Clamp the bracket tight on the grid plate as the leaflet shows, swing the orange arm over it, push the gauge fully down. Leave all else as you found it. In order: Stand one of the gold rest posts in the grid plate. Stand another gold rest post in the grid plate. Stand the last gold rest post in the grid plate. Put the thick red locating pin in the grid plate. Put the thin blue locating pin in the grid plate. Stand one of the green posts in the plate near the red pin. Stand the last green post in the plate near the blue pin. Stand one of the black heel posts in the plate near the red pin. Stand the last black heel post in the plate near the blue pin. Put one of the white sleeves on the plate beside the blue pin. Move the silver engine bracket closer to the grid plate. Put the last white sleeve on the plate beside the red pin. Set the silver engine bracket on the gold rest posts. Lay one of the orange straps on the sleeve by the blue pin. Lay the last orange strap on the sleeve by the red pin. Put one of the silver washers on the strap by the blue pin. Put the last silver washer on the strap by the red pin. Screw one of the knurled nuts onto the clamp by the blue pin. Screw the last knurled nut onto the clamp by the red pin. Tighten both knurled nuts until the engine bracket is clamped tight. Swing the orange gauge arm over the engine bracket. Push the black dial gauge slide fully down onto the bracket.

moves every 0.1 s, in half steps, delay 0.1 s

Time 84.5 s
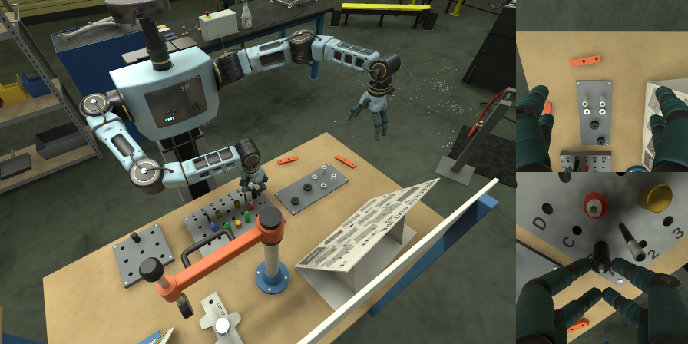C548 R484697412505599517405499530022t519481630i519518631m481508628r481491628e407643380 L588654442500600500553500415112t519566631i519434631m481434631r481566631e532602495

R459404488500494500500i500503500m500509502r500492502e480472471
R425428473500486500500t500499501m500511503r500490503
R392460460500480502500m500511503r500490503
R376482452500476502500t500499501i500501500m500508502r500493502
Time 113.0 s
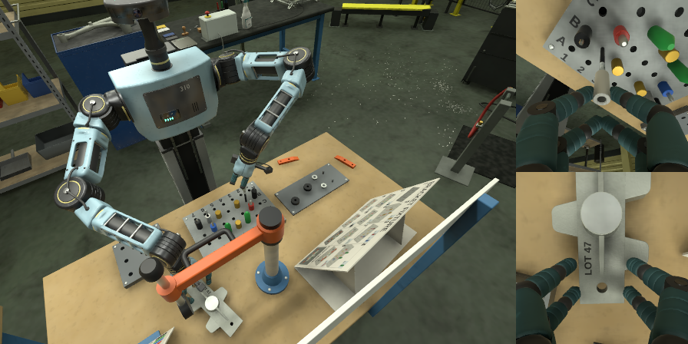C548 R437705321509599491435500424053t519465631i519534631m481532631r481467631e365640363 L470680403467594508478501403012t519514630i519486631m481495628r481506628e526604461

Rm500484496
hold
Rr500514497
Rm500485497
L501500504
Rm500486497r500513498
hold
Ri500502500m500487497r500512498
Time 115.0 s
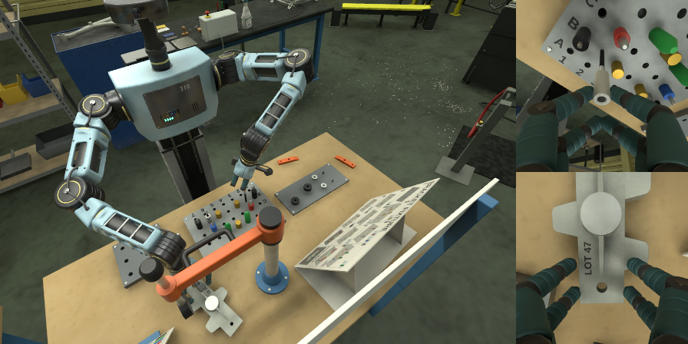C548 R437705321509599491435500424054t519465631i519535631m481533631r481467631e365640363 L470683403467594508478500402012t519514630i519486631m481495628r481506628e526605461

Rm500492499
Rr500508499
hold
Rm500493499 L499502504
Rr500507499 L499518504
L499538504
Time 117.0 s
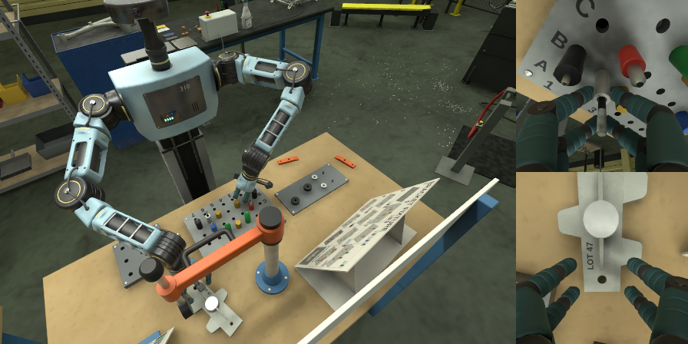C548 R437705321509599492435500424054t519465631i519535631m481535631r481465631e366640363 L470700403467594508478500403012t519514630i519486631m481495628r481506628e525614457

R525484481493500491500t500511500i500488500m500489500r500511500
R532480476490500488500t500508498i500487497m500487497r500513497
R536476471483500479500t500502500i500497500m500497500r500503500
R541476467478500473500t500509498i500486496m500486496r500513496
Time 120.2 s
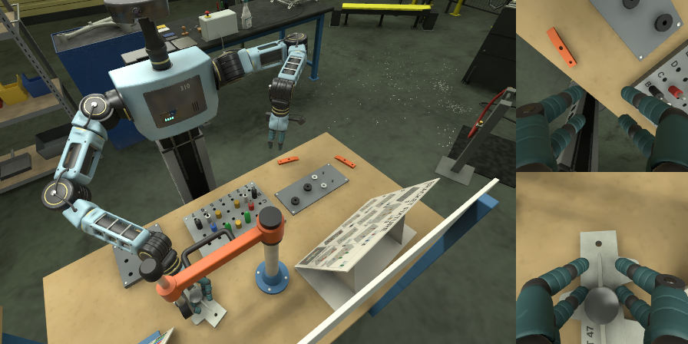C548 R442707311543582462435500424028t519479631i519522631m481524632r481476631e351645366 L506667440492600500478498402040t519528631i519472631m481472631r481528631e529611514

R487500504m500496499r500506499 L549480553502500488500
L537484540501500490500
Rr500506499 L521490525
Rm500496499r500506499
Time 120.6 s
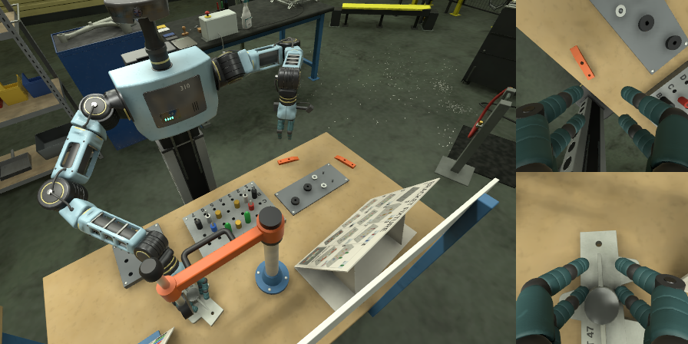C548 R439708312543582463435500424028t519479631i519522631m481523631r481476631e349644367 L516663450498600499478499402040t519528631i519472631m481472631r481528631e524620525

hold
Rm500495499r500507498
hold
L498498502500500498500
Rm500495499r500508498
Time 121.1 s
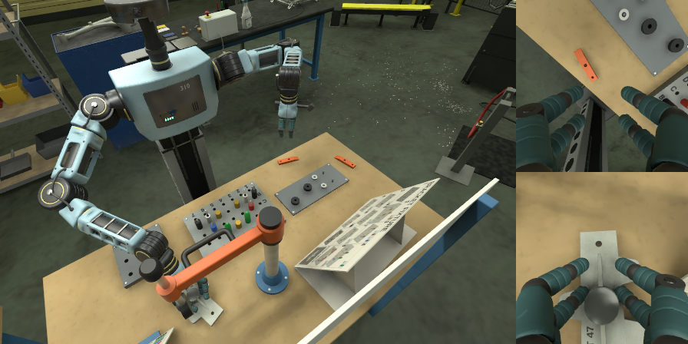C548 R439708312543582463435500424028t519479631i519522631m481523631r481477631e349644367 L517663451499600500478500402040t519528631i519472631m481472631r481528631e523621526

hold
R496496501500502500500t500491500i500508500m500503499r500499499
R495492503502506500500m500505499r500498499
R493488503504514501500m500506499r500497499
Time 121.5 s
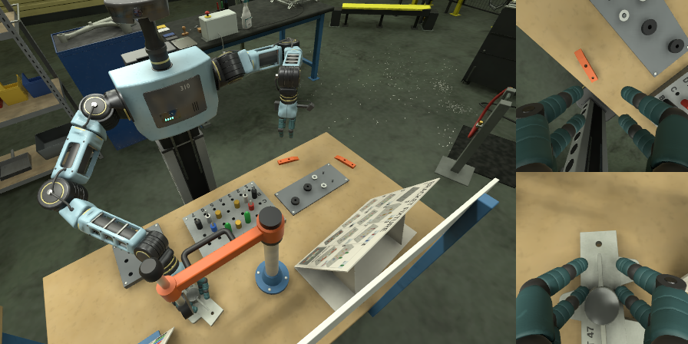C548 R439707312543582462434500425034t519475631i519525631m481524631r481476631e349644367 L517663451500600500478500402040t519528631i519472631m481472631r481528631e523620526

R491482505506522501500m500505500r500497499
R489476507506530501500r500496500
R489470507508536501500
R487464508512544502500r500497501
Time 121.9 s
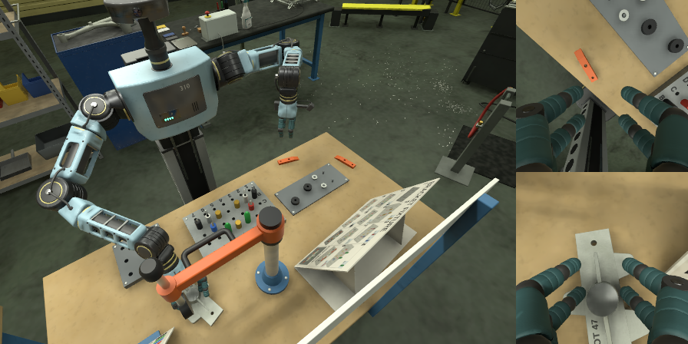C548 R437705313537584460425502434044t519470631i519530631m481529631r481472630e348644366 L517663451500600500478500402040t519528631i519472631m481472631r481528631e523620526

R485460508514552502500
R482456510514558504500
R480454509516560504500
R480452509516560504500
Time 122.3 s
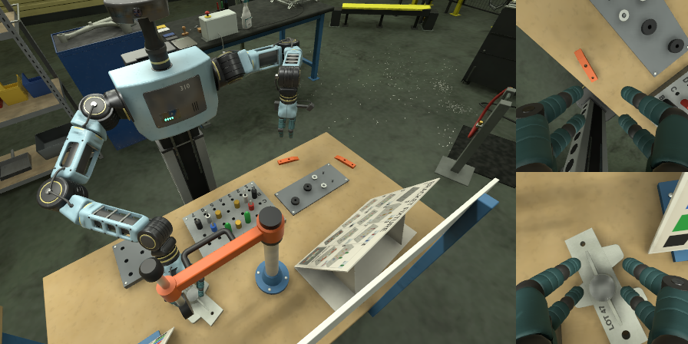C548 R435698314524587457409505460045t519470631i519530631m481530631r481470631e350643366 L517663451500600500478500402040t519528631i519472631m481472631r481528631e523620526

R480454509516560504500
R480454509516562504500
R480456509516562504500
R480458511516562504500
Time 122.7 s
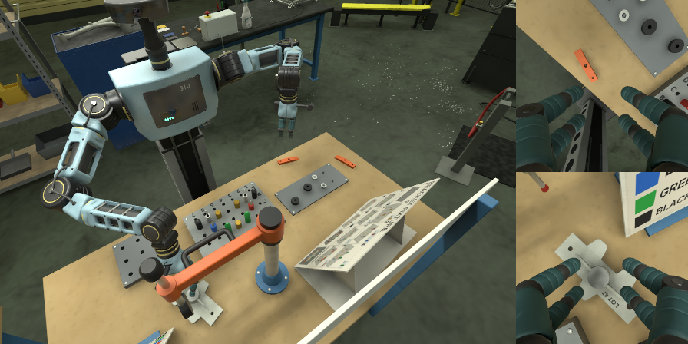C548 R431690315507591460400506495045t519470631i519530631m481530631r481470631e354641364 L517663451500600500478500402040t519528631i519472631m481472631r481528631e523620526

R480458511516562504500
R480460513516562504500
R480460513516562502500
R478460515516560500500
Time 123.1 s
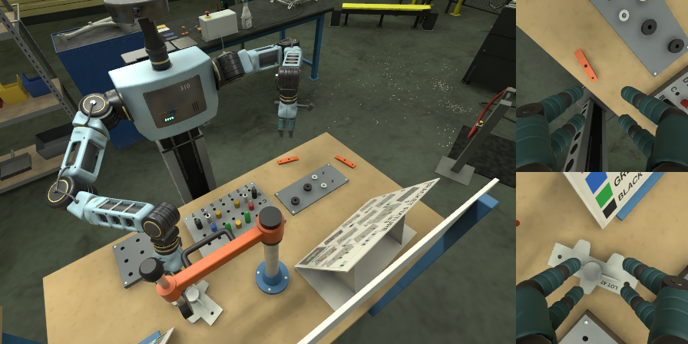C548 R428684317493594468405503531045t519470631i519530631m481530631r481470631e360639363 L517663451500600500478500402040t519528631i519472631m481472631r481528631e523620526

R473458518515560496500
R471456520511560492500e497480493
R470458524512562490500e485470492
R470462524510562489500e479462491
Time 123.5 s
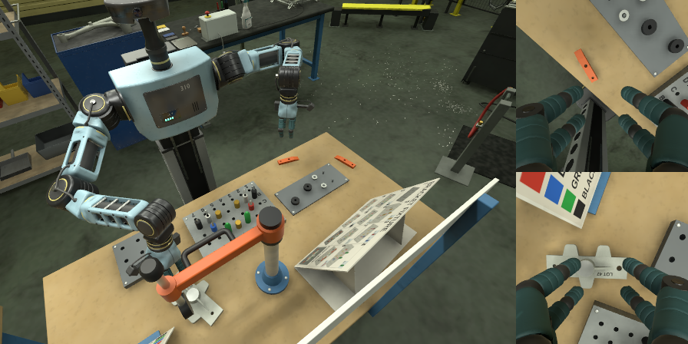C548 R424677320486597479422502562045t519470631i519530631m481530631r481470631e362637362 L517663451500600500478500402040t519528631i519472631m481472631r481528631e523621526

R470468524512562490500e475460492
R477478523512562490500e477464495
R483490518512562488500e482472495
R492504513510562487500e488486498
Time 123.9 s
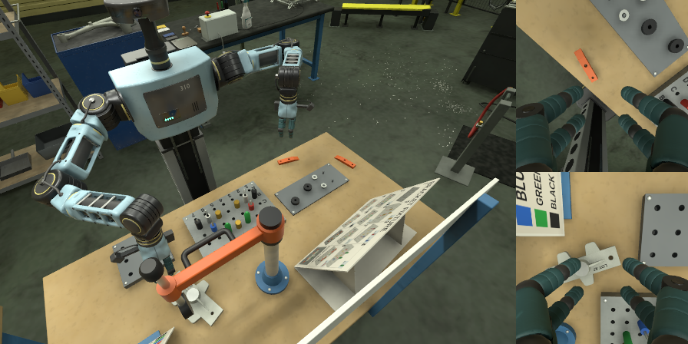C548 R419672324487599490449502586045t519470631i519530631m481530631r481470631e358631361 L517663451500600500478500402040t519528631i519472631m481472631r481528631e523621526

R499518506506560487500
R508530499504560486500
R515542494500560486500
R522552489498562484500
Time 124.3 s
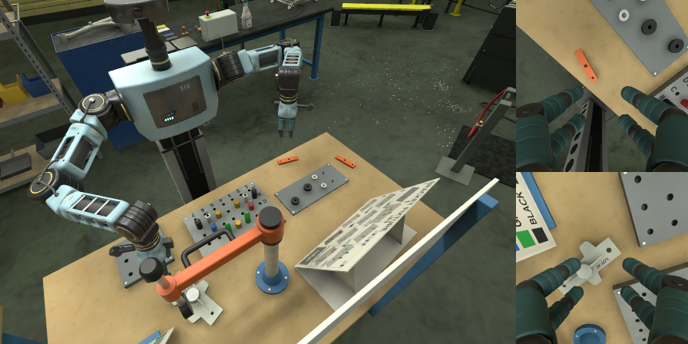C548 R420675325492600497483501598045t519470631i519530631m481530631r481470631e356630361 L517663451500600500478500402040t519528631i519472631m481472631r481528631e523621526

R526564486498562484500
R531572480498562484500
R535578479496560485500
R537578479496558485500
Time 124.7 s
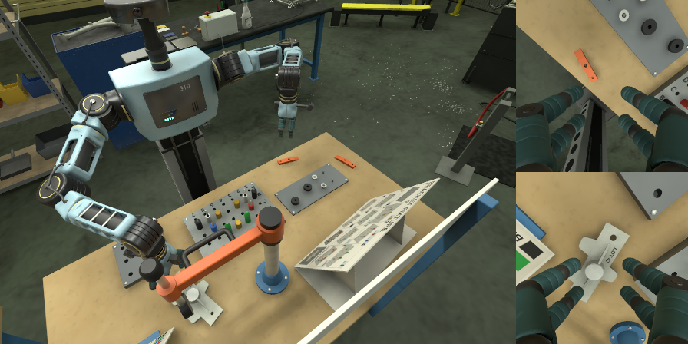C548 R425686322500600498519502598045t519470631i519530631m481530631r481470631e358635361 L517663451500600500478500402040t519528631i519472631m481472631r481528631e523621526

R537576481496556485500
R533568480496552485500
R527560484496546487500
R520548487495534489500
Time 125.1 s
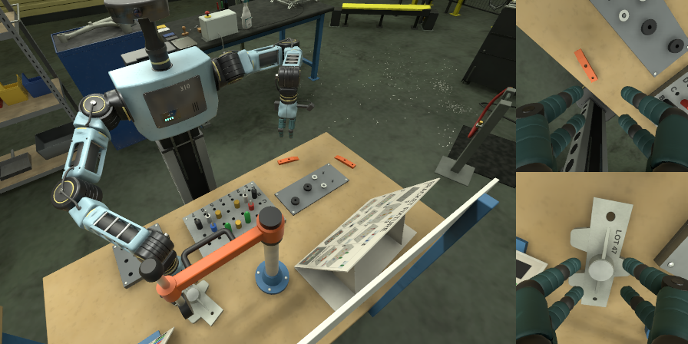C548 R431699319507600495550501587045t519470631i519530631m481530631r481470631e363640363 L517663451500600500478500402040t519528631i519472631m481472631r481528631e523621526

R513536492497524493500
R507522497
R502512500498506498500
hold
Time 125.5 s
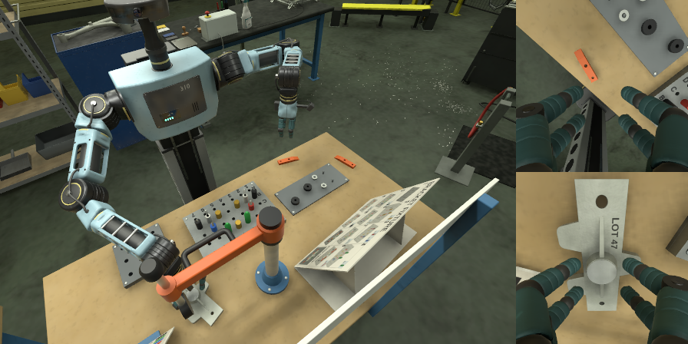C548 R434705317509599493561500579045t519470631i519530631m481530631r481470631e365643364 L517663451500600500478500402040t519528631i519472631m481472631r481528631e523621526

hold
hold
R498512500
R498524498
R498528500
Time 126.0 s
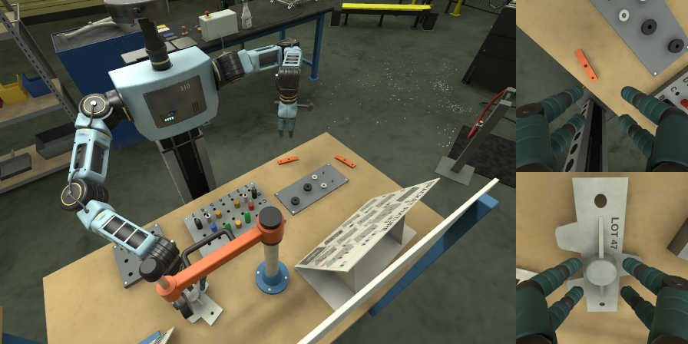C548 R434705317510599492562500579045t519470631i519530631m481530631r481470631e365644364 L517663451500600500478500402040t519528631i519472631m481472631r481528631e523621526

R500522500
R498512502
hold
hold
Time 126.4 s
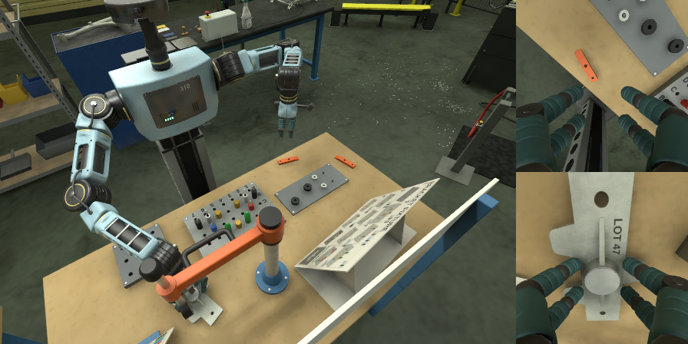C548 R434710317510599493562500579045t519470631i519530631m481530631r481470631e367645365 L517663451500600500478500402040t519528631i519472631m481472631r481528631e523621526

Rt500506500i500494500m500494500r500506500
Rt500512500i500488500m500488500r500512500
Rt500512500i500488500r500512500
Rt500512500i500488500m500489500r500513500
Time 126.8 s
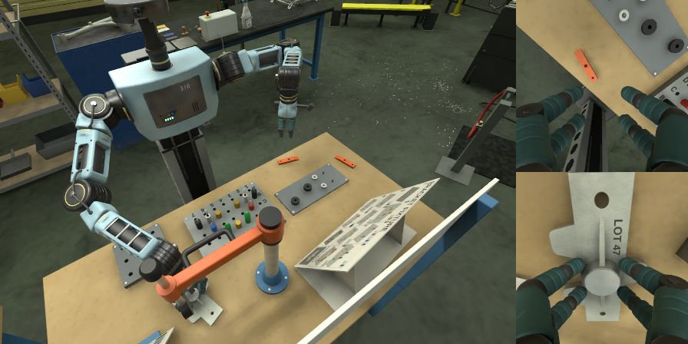C548 R434710317510599492562500579036t519474631i519526631m481526631r481474631e366645365 L517663451500600500478500402040t519528631i519472631m481472631r481528631e523621526

Rt500506500i500498499m500494500r500506500
Rt500504498i500490497m500494498r500508497 L498500500
R498504500t499504497i500488496m500493497r500508496
Rm500491496r500509496
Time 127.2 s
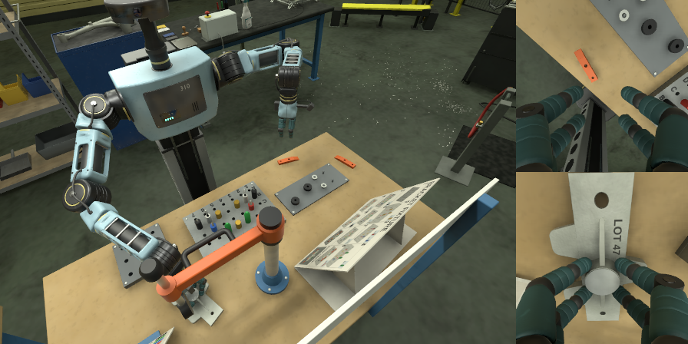C548 R434710317510599493562500579023t519482631i519521631m481520631r481481632e366645365 L517663451500600500478500402040t519528631i519472631m481472631r481528631e523621526

Rt499505498i500491497m500489496r500509496
Rt500506498i500491497m500489496r500511496
R498498500t500507498i500490497m500488496r500512496
R498490502t500508497i500489496m500487495r500514495
R498480502t500508497i500488495m500485494r500515494
R498460502t500509497i500486495m500484494r500516494
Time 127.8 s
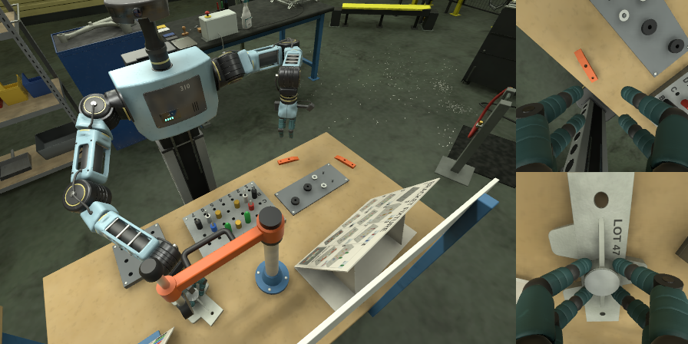C548 R434710317510599493562500579021t519482630i519519630m481519630r481481631e366645365 L517663451500600500478500402040t519528631i519472631m481472631r481528631e523621526

R498440502i500486495m500482493r500518493
R498418502t499508497i500486495m500481492r500519492
R499402504t499508497i500485494m500480491r500521491
R504386515t499509497i500484494m500479491r500522491
